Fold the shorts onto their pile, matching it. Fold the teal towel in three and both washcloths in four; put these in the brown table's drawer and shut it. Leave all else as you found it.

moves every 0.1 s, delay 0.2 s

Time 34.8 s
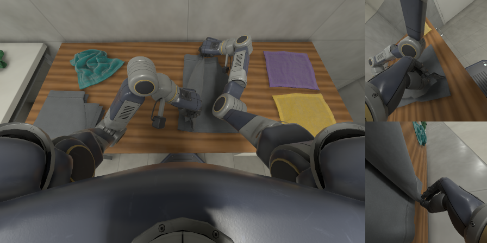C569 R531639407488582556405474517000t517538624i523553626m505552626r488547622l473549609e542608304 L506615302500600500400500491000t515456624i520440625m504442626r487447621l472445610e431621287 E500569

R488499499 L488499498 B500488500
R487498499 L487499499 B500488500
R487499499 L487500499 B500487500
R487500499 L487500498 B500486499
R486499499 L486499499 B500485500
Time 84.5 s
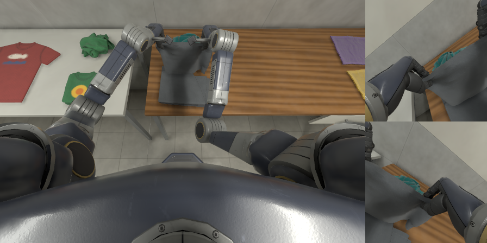C569 R526617395491593536498464593004t515532624i522551626m504552626r487548622l472549609e526617287 L476617398514593534486536408004t516467625i521448626m505447626r487451623l472451609e417604300 E500569

R500508488 L500508489
R501506491 L500505491501500500500
L500502495
R500500498 L500500498
hold
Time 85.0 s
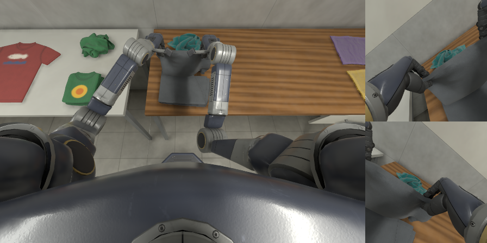C569 R526623390491593537498463593004t515532624i522551626m504552626r487548622l472549609e528622279 L476623392514592536487537408004t516467625i521448626m505447626r487451623l472451609e417611293 E500569

R500499499501500500500
hold
hold
hold
hold
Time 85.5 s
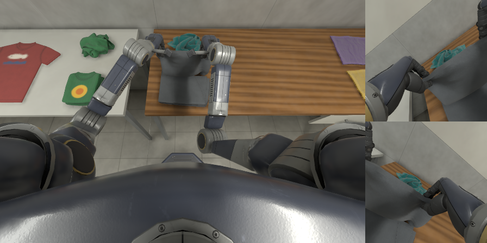C569 R526622390491592537498462593004t515532624i522551626m504552626r487548622l472549609e528622278 L476623392514592536487537408004t516467625i521448626m505447626r487451623l472451609e417611292 E500569

hold
hold
R501502494 L500502494
R501505489 L500506490501500500500e497505492
R500509485501500500500 L500509485
R499511483502500500500 L499511482502500500500
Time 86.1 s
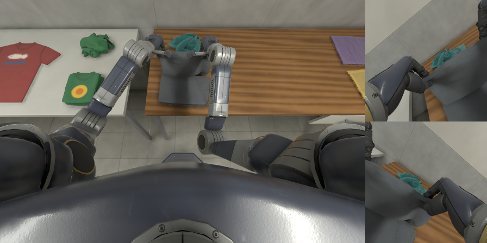C569 R526623388491592537498462593004t515532624i522551626m504552626r487548622l472549609e528623277 L476623391514592536487538408004t516467625i521448626m505447626r487451623l472451609e417611291 E500569

R500512482502500501500 L499513481
R500512482 L499512482501500500500
R500513482502500500500 L500512482501500500500
R500513482 L499513483502500500500
R499513482501499500500 L499514482
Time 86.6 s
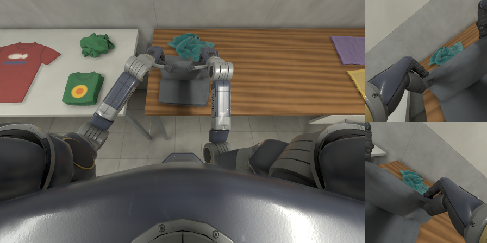C569 R525630379490591540498460592004t515533624i522551626m504552626r487548622l472549609e534628267 L475630382514591538487540409004t516467625i521448626m505447626r487451623l472451609e417618281 E500569

R499513482502499500500 L500513482501500500500
R500514483 L499513483501500500500
R500514483501500500500 L499513483502501499500
R499514483502500500500 L499514483e513509471
R499514483 L499514483501500500500e516508471
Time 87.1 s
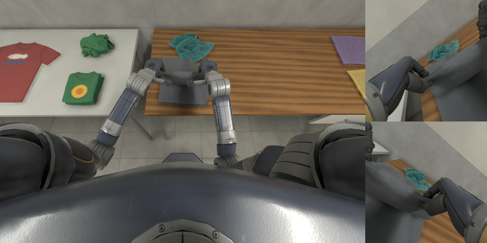C569 R525638370490590542497457590004t515533624i522551626m504552626r487548622l472549609e544632255 L474638373515590541487543411004t516467625i521448626m505447626r487451623l472451609e422626267 E500569

R499514483502500500500 L499515483502500500500e519507471
R500515483 L499514483502500500500e512504474
R499515483501500501500 L499513484502500500500e498500480
R499514484502500501500 L498514484e487496484
R499514484502500500500 L498515483501500500500e480493487
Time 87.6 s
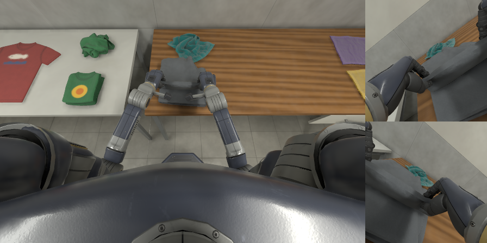C569 R524646362490589545498454589004t515533624i522551626m504552626r487548622l472549609e556632245 L474646364516588544487546412004t516467625i521448626m505447626r487451623l472451609e431630250 E500569

R499514483502500500500 L499515482502500499500e478492488
R499513484502500500500 L499514483e481493490
R500512486 L500511486501500500500e486494493
R500509489501500500500 L500508489501500500500e490496495
R500506492 L500507492e494497496
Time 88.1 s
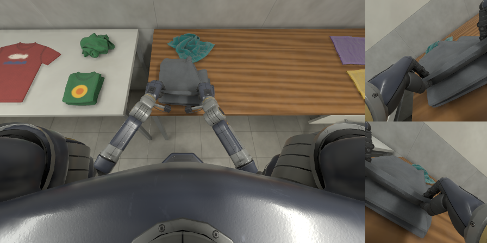C569 R523654354490587549498451587004t515533624i522551626m504552626r487548622l472549609e567630238 L473654356516587547487549414004t516467625i521448626m505447626r487451623l472451609e422627243 E500569

R500503495 L500504495e497498498
R500501498 Le499499500
hold
hold
hold
R500500497501500500500 L500500497501500500500
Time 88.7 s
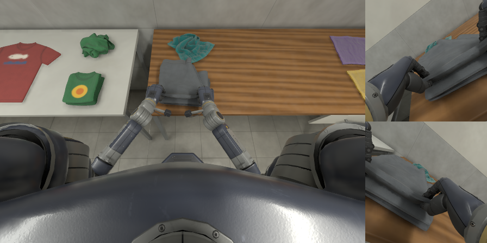C569 R523656351490586550498450587004t515533624i522551626m504552626r487549622l472549609e570629236 L473656354516586548487550414004t516467625i521448626m505447626r487451623l472451609e419626241 E500569

R501501495502500500500 L500500495502500500500e497498497
R502502492502500500500 L500501493502500500500e495497496
R501502491502500500500 L501502491503500499500e495497494
R501501491503500500500 L500502490503500499500e493496494
R501502490503500500500 L501502490503500500500e491495497
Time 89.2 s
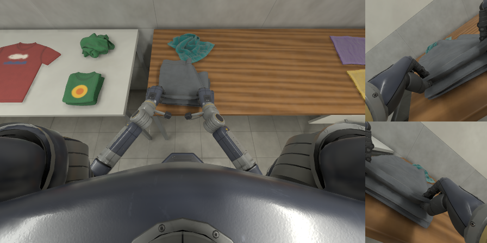C569 R523657349490585552498448585004t515533624i522551626m504552626r487549622l472549609e571628234 L473657352516585550487552416005t516467625i521448626m505447626r487451623l472451609e418625239 E500569

R500501492502500500500 L501501493e492496499
R500501495501499500500 L501501495501500500500e495497500
R501501497 L501500497e497499500
R501500498500500500500 Le499500500
hold
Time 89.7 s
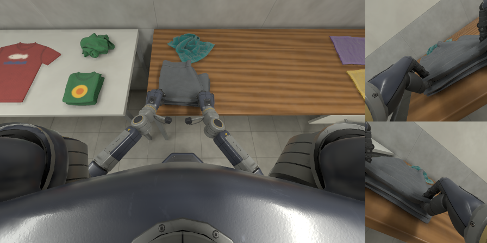C569 R524657346490583555497444583004t515533624i522551626m504552626r487549622l472549609e574627231 L474657348517583554488556418005t516467625i521448626m505447626r487451623l472451609e414623238 E500569

hold
R500500499
hold
hold
hold
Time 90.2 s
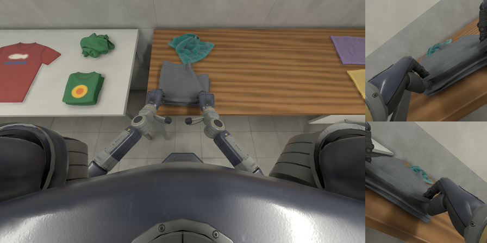C569 R524657346490583555498444583004t515533624i522551626m504552626r487549622l472549609e574626231 L474657348517583554488556418004t516467625i521448626m505447626r487451623l472451609e414623238 E500569

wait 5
Rt503530488i497481491m501492495r500501500l500501500 Lt503468486i498520491m500508495r500500499l500498500
Rt501514496i499498499m500504499r500511501l498508501 Lt500485495i500502499m499496499r499489501l498490501e496498502
Rt500492500i499518501m500514500r500520501l499525501 Lt499509500i500484500m499486500r499478501l498478501
Rt500481501i499524499m499523500r499525499l500527500 Lt499519500i500477499m500481500r500475501l500472500
Rt500478500i499523497m500522499r501517499 L500499499t499522500i499478498m500484499r501484499
Rt500486500i500515498m500513499l502510499 Lt500514500m500486500r501493498
Ri500505500r501506499l501505499 Li500495500m500493500r501495498l501495499
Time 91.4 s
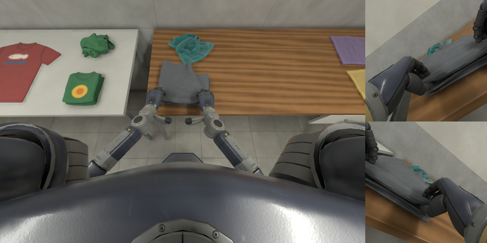C569 R524658346490583555498444583032t515523625i521570626m504570626r486570623l471573610e574626231 L474657348517583554488556418030t515477625i521431626m504432626r486428624l471427610e413622238 E500569

R500499499 Lt500503500
Lr500497500
Ri500499500r500501500
Rt499500500
R500499499 Le495499504
R500498499t500501501 L500499499
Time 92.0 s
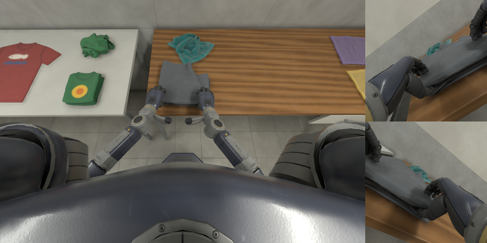C569 R524657346490583555498444583049t515514624i521578626m504578625r487578621l472581609e574626231 L474657348517583554488556418048t515485624i521422626m504423625r487421622l472419609e413622238 E500569

L500498499e494498505
R500498499t500501500 Lt500501500e493497505
L500498499
Le495497505
R501499499 Lt500499500e493496506
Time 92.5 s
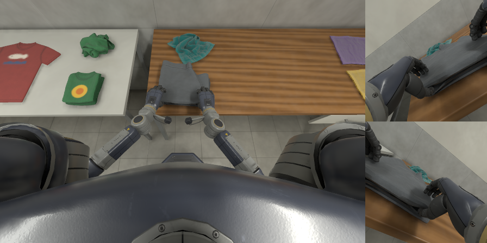C569 R524656346490583555498444583048t515515625i521578626m504578625r487578621l472581609e574626231 L474657348517583554488556418048t515485624i521422626m504423625r487422622l472419609e410621241 E500569

R500498499 L500499499
L500498499e494498505
R500498499 Le493497507
Le494497507
L500499500
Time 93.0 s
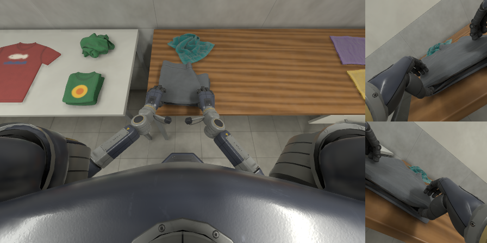C569 R524656346490583555498444583047t515516624i521578626m504578625r487578621l472581609e574626231 L474656348517583554488556418048t515485624i521422626m504423625r487422622l472419609e407620243 E500569

R500499500 L500498499e495496506
R500498499 L500498499e494496506
Le497498503
hold
hold
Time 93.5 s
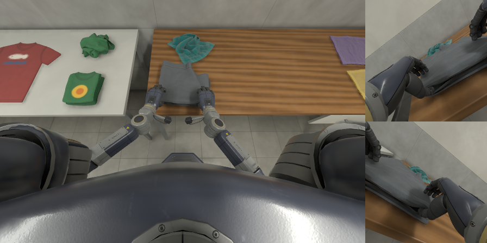C569 R524656346490583555498444583047t515516624i521578626m504578625r487578621l472581609e574626231 L474656348517583554488556418047t515485624i521422626m504423625r487422622l472419609e404618247 E500569

hold
hold
hold
R500500500
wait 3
R500494494 L500495493e492495503
R500489488 L500489487e484488507
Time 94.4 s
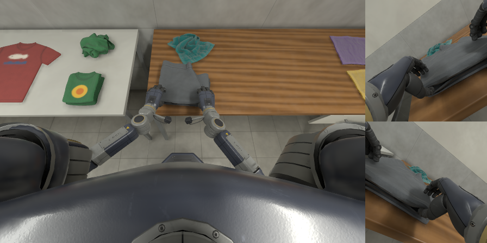C569 R524656346490583555498444583047t515516624i521578626m504578625r487578621l472581609e574626231 L474656348517583554488556418047t515485624i521422626m504423625r487422622l472419609e404618247 E500569

R500484483 L501484484e481484509
R500480482 L500480483e481483509
R502479488499500500500 L499479486499500500500e484485508
R503479495497500500500 L498479492497500500500e488488507
R506479498496500500500 L496478495496500501500
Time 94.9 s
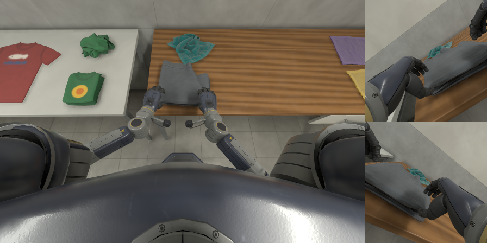C569 R524648339490583555498444583047t515516624i521578626m504578625r487578621l472581609e579624228 L473648342517583554488556418047t515485624i521422626m504423625r487422622l472419609e396611250 E500569

R510478498496500500500 L493478495496500501500
R515478498496500500500e506499503 L491478495496500501500
R518478498496500500500 L490478495496500501500
R520478499497500500500 L488478496496500500500
R523479499497501499500 L486478498497500500500e487481499
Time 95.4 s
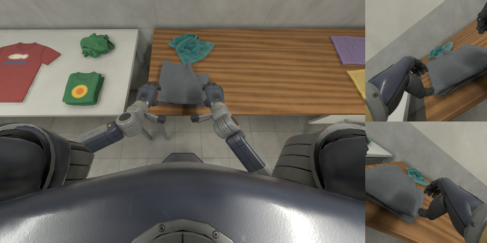C569 R529636338490587549498451587047t515516624i521578626m504578625r487578621l472581609e581623229 L470636339516587547487549414047t515485624i521422626m504423625r487422622l472419609e389604254 E500569

R523480499496500499500 L486480498497500501500e488481499
R521482499497500500500 L487483498497500501500
R517486499498500500500 L489487499498500500500
R513491500498500500500 L492490499498500500500
R506494500 L496494499
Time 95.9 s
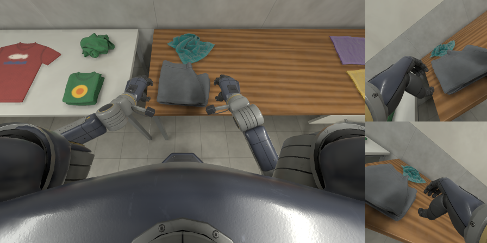C569 R541626338490590543497456590047t515516624i521578626m504578625r487578621l472581609e582623229 L462626338515590541487543411047t515485624i521422626m504423625r487422622l472419609e382593255 E500569

R502498499
hold
hold
hold
B505496500
B515490500
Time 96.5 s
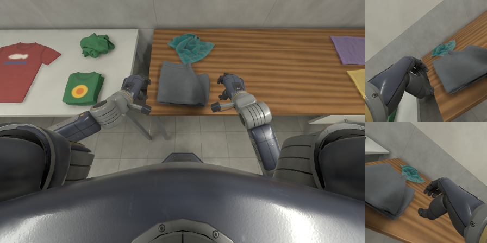C569 R543624338490590542497458591047t515516624i521578626m504578625r487578621l472581609e582623230 L461624338515590540487542410047t515485624i521422626m504423625r487422622l472419609e380588255 E500569

B525482500
B534476500
B542471500
B547468499
B550466499
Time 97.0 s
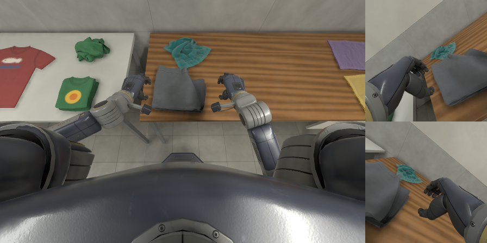C569 R544624338490590542497457590047t515516624i521578626m504578625r487578621l472581609e581623228 L461624338515590540487542410047t515485624i521422626m504423625r487422622l472419609e379589254 E500569

B550465500
B549465500
B546468500
B541472500
B533477500
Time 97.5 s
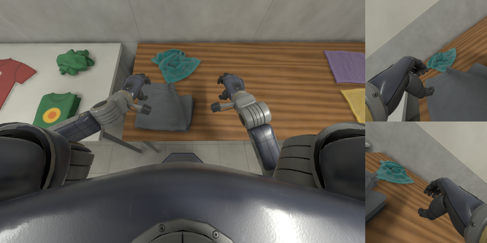C569 R543624338490590542497458591047t515516624i521578626m504578625r487578621l472581609e580623227 L461624337515590540487542410047t515485624i521422626m504423625r487422622l472419609e378589252 E500569

B525483500
B515489500
hold
hold
hold
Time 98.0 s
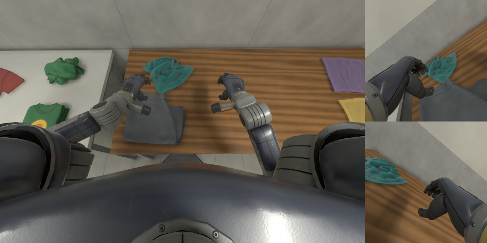C569 R543624337490590542497458591047t515516624i521578626m504578625r487578621l472581609e581623228 L460624337515590540487542410047t515485624i521422626m504423625r487422622l472419609e379588253 E500569

hold
hold
hold
hold
hold
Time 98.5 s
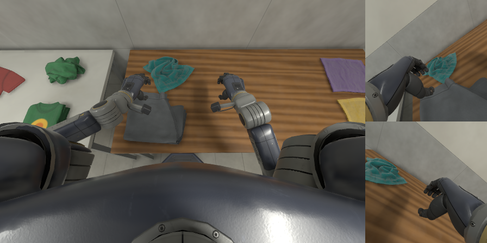C569 R543624338490590542497458591047t515516624i521578626m504578625r487578621l472581609e582623230 L461624338515590540487542410047t515485624i521422626m504423625r487422622l472419609e380589255 E500569

hold
hold
R500501499
R500506500e500506500 L501506500e500506501
R501513499e499515501 L501514499e500514500
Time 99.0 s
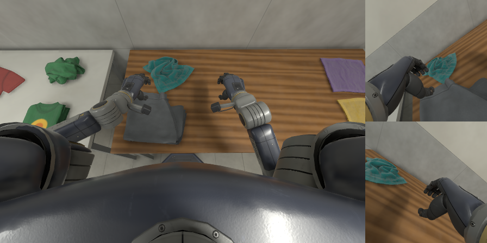C569 R543624338490590542497458591047t515516624i521578626m504578625r487578621l472581609e582623230 L461624338515590540487542410047t515485624i521422626m504423625r487422622l472419609e380589255 E500569

R501520499e500520500 L500520498e500520499
R500522499e501520499 L500521499e500522499
R500520499e500520500 L500520499e500521500
R501515499e498520502 L500515499e499517502
Re498512502
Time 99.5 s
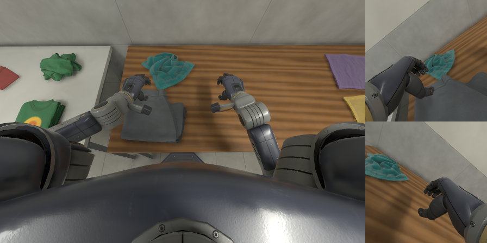C569 R543625338490590542497458591047t515516624i521578626m504578625r487578621l472581609e582622230 L461625338515590540487542410047t515485624i521422626m504423625r487422622l472419609e380588255 E500569

L501500499
hold
hold
hold
R496500509499497498500t500502500i500499500r500498500l500498500 L501500506498498500500t500498500i500502500m500501500r500502500l500502500
R492500519498495497500t501509499i500495499m500498500 L502500513497497500500t500492499i500505499m500502499
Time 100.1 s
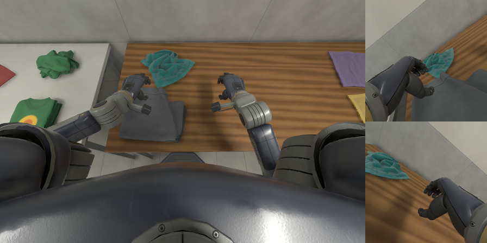C569 R543624338490590542497458591047t515516624i521578626m504578625r487578621l472581609e582624230 L461624338515590540487542410047t515485624i521422626m504423625r487422622l472419609e380588255 E500569

R489500523498494497500t500503500i500498500m500500501 L502500516496496500500t500497500i500502500m500501500
R490500523498493497500t501510499i500494499m500497500 L501500516496496500500t500500501
R490500521497493496500t500496500i500502500m500499500 L502500515497496499500i500498500
R489502521497493496500m500499500 L502499515497495499500t500502500
R487503524497492496500t499494501 L502500517495495500500
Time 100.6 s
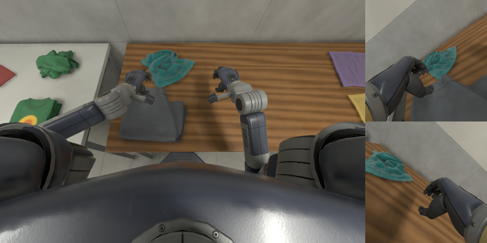C569 R539624347491592538487461591040t515521624i521574625m504577625r487577621l472579609e563631242 L461624344513593535492537407042t515481624i521425626m504424625r487423622l472421609e382589265 E500569

R486501529497491495500 L503500519494495500500e509497530
R485501533497490494500 L504501521494494500500e511497530
R485502535497489494500 L505501521494493500500e513498529
R484503534497489494500 L505501520494492499500e514498528
R484504533497489494500 L505501519494493499500
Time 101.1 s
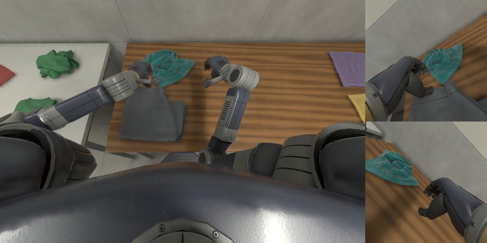C569 R532626362493595530469470590044t515517625i521576625m504576625r487577621l472579609e527626263 L463625354511596527502527404044t515483624i521424625m504424625r487423622l472421609e387590279 E500569

R484504532496489494500 L504502517494493500500
R484505532496489494500 L504502516494493500500
R485506531497489494500 L505503515494493499500
R485507530497489494500 L505503514493493499500
R485508529497489495500 L505505512494493500500
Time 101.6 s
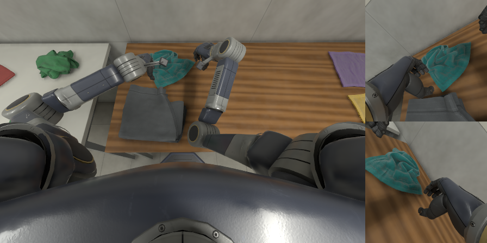C569 R523628381499598521447482583044t515517625i521576625m504576625r487577621l472579609e520615284 L465626364509598516516515402044t515483624i521424625m504424625r487423622l472421609e395588293 E500569

R485510529497489495500 L505508510495494500500
R485515527499489495500 L505516509497495499500e512502510
R485520525500489496500 L504523508498495499500
R487522522500491497500 L504527506498496500500
R489521518501493497500 L504528504499497500500
